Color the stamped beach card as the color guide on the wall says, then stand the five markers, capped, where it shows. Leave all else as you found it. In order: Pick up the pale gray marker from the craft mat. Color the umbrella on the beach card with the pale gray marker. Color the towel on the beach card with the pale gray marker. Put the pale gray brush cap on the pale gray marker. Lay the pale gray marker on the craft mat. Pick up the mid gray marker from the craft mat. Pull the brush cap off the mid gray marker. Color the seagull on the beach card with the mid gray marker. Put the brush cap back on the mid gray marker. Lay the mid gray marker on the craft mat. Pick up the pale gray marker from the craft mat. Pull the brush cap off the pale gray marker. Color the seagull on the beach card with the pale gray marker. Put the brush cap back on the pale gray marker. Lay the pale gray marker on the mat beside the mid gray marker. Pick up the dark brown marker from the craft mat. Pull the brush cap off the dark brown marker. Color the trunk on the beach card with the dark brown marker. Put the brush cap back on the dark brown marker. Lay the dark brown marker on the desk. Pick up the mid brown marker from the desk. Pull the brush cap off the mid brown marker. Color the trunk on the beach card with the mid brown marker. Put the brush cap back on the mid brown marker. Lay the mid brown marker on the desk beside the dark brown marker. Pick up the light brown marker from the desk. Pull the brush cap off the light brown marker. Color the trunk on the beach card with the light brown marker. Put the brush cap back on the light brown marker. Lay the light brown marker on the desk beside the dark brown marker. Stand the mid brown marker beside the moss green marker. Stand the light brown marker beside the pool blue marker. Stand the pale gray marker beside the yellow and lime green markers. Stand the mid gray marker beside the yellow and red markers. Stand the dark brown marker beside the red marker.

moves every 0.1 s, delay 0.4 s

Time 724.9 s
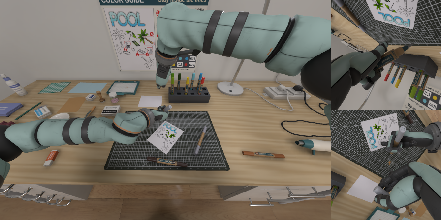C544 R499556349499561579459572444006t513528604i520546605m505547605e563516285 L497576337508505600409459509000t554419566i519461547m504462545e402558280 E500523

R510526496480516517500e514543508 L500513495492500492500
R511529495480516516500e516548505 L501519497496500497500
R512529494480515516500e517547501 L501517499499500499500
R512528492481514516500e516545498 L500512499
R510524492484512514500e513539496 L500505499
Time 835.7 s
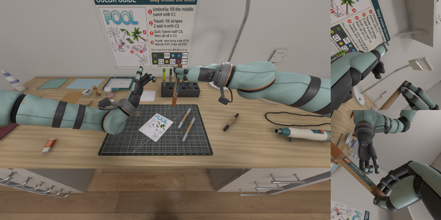C544 R512540337451519585414476456010t512525605i521547605m506547605e611538268 L493547332590457499504511401000t554420567i519443583m504442587e405528279 E500523

R494497496
hold
R500498499500500500500
R500498499
hold
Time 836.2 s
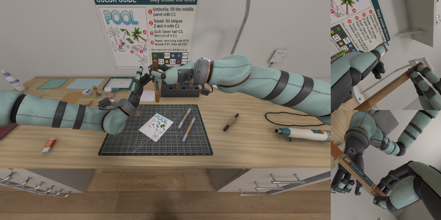C544 R493535329432501573427499432010t512525605i521547605m506547605e602540277 L493547332590457499504511401000t554420567i519443583m504442587e405528279 E500523

hold
hold
L501498499
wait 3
L503498498e505501503
L507498496e507500504
L513498493499500499500e509499505
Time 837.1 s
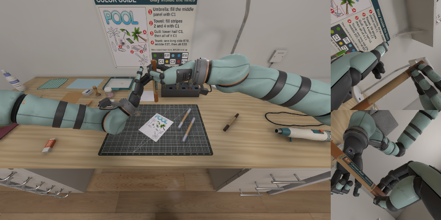C544 R492535329431500573427499431010t512525605i521547605m506547605e601541277 L493547332590457499504511401000t554420567i519443583m504442587e405528279 E500523

L517497491
L516497491499500500500
L513499491
L509499493
L506498495
L504498496
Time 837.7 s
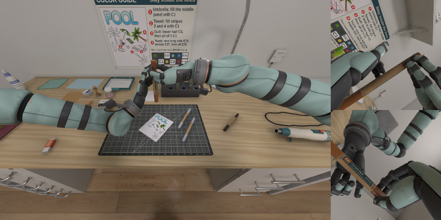C544 R492535329431500573427499431010t512525605i521547605m506547605e601541277 L498547330590456500504510401000t554420567i519443583m504442587e408528281 E500523

hold
hold
Li500505496m500505495
Li500508492m500508491
Li500508492m500508491
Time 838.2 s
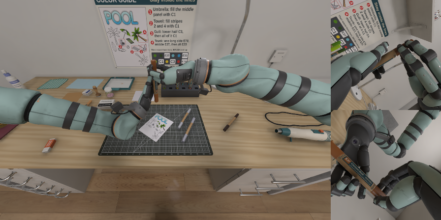C544 R492535329431500573427499431010t512525605i521547605m506547605e601541277 L503547327590456500504509400000t554420567i519443583m504442587e411528282 E500523

Li500506492m500507491
Li500505491m500506491
Li500505491m501505490
Li500505491m500505490
Li500504493m500505490
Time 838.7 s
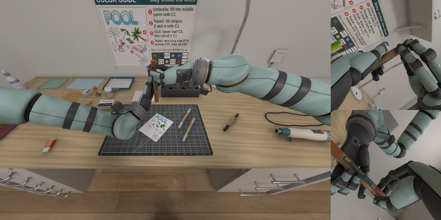C544 R492535329431500573427499431010t512525605i521547605m506547605e601541277 L503547327590456500504509400000t554420567i519450575m504449578e411528282 E500523

Li501500500m500503495
Lt499500500i500500499m500500499
Lt497499500i500500498m500500498
Lt495498500
Lt495497499
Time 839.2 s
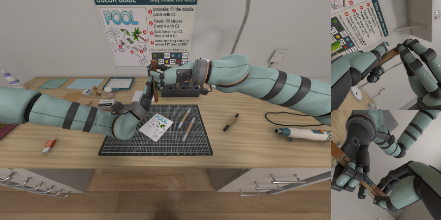C544 R492535329431500573427499431010t512525605i521547605m506547605e601541277 L503547327590456500504509400000t554420567i519457563m504457563e411528282 E500523

Rm499491495 Lt495498499i500501497m500500497
Lt496498499m500500497
Li500500497m500500496
Lt498499500i500500497m500500497
Li500500497m500500497
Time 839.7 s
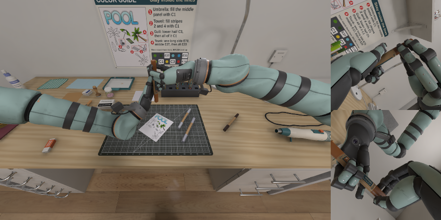C544 R492535329431500573427499431010t512525605i521547605m506547605e601541277 L503547327590456500504509400000t550418566i519458562m504458561e411528282 E500523

hold
Li500500497m500500497
Li500500496m500499497
Li500500495m500499495
hold
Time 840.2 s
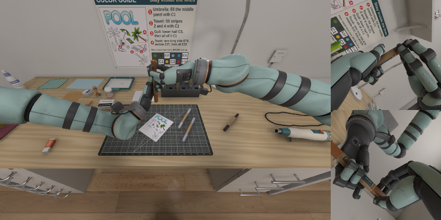C544 R492535329431500573427499431010t513525605i521547605m506547605e601541277 L503547327590456500504509400000t546416566i519459558m504458556e411528282 E500523

Li500500495m500499495
hold
Li500499495m500498496
L499499499m500498496
Lt503501501i501499494m500498494
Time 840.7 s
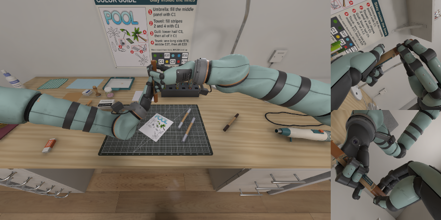C544 R492535329431500573427499431010t513525605i521548605m506547605e601541277 L503547327590456500504509400000t546416566i519460555m504459553e411528282 E500523

Lt505502501
Lt507503501m500497494
Lt506503501i500498495m500497494
Rt501513496m498489494 Li500498495m500497495
hold
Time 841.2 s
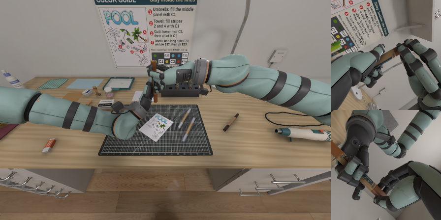C544 R492535329431500573427499431010t513526604i521548606m506548605e601541277 L503547327590457500504509400000t547416566i519461552m504461550e411528282 E500523

hold
Rt500506498i499495498m500494497
Rt501500500i500499500m501500500
Rt500499500i500501500m501501500
Rt500498501i500501500m501501500
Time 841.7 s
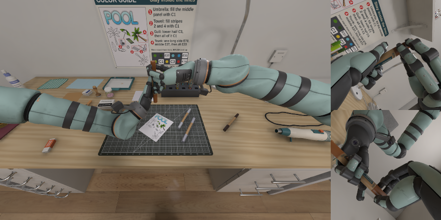C544 R492535329431500573427499431010t513527604i521549606m505549606e601541277 L503547328590457500504509400000t553419567i519461550m504462547e411528282 E500523

Rt500497500i499501499m500501499
Rt500496500i499501499m500501499 Li500497497
Rt500491500i500509499m500509499
Ri499511498m499511498
Rt500495500i499510499m499510498
